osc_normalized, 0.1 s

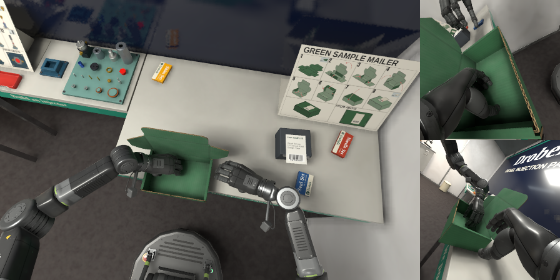R 475 -154 921, 18 57 -80, 18 78 60, 51, tips 16 4 124, 21 69 126, 4 70 125, -13 70 121, -27 72 109. L 478 59 817, 1 0 -100, -25 97 0, 50, tips 16 -14 125, 21 -80 125, 4 -77 125, -13 -81 122, -27 -83 109. Base. Camera 328 -133 1715, 33 6 -94, 18 -98 0

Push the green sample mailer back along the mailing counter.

[0.021, -0.100, 0.001, -0.099, 0.045, -0.036, -0.12, -0.001, 0.039, 0.005, 0.000, 0.015, 0.000, 0.000, 0.022, 0.000, 0.000, 0.015, 0.000, 0.000, 0.021, 0.000, 0.000, 0.000, 0.000, 0.000, 0.000, 0.000, -0.11, 0.000, 0.000, 0.000, 0.000, 0.000, 0.000, -0.003, -0.008, -0.001, 0.000, 0.000, 0.000, 0.000, 0.000, 0.000, 0.000, 0.000, 0.000]
